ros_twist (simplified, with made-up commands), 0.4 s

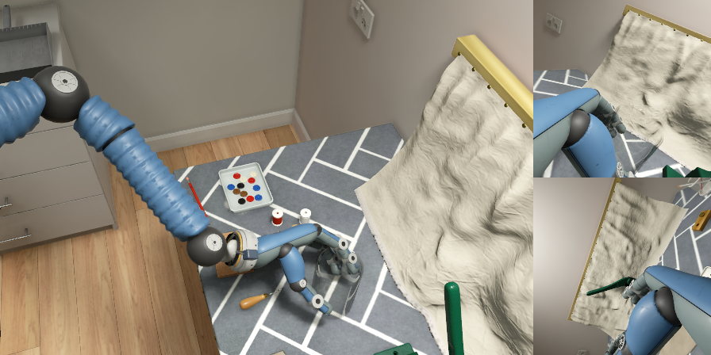R 628 -220 313, 37 93 7, 89 -33 -32, 154, tips 26 -17 196, 37 167 199, 7 168 200, -22 168 194. L 887 141 85, 54 -64 -55, -77 -64 -1, 90, tips 25 -11 198, 36 -125 200, 7 -129 199, -22 -125 194. Camera 558 -307 1094, 21 60 -77, 95 -30 2

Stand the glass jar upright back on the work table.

right_twist: {linear: {x: 0.000, y: 0.000, z: 0.000}, angular: {x: 0.00, y: 0.00, z: 0.00}}
right_gripper: {position: 0.154}
right_thumb: {thumb_x: 0.000, thumb_y: 0.000, thumb_z: 0.000}
right_index: {index_x: 0.000, index_y: 0.000, index_z: 0.000}
right_middle: {middle_x: 0.000, middle_y: 0.000, middle_z: 0.000}
right_ring: {ring_x: 0.000, ring_y: 0.000, ring_z: 0.000}
left_twist: {linear: {x: -0.002, y: -0.001, z: -0.008}, angular: {x: 0.00, y: 0.00, z: 0.00}}
left_gripper: {position: 0.075}
left_thumb: {thumb_x: 0.004, thumb_y: 0.000, thumb_z: 0.000}
left_index: {index_x: 0.000, index_y: 0.000, index_z: 0.000}
left_middle: {middle_x: 0.000, middle_y: 0.000, middle_z: 0.000}
left_ring: {ring_x: 0.000, ring_y: 0.000, ring_z: 0.000}
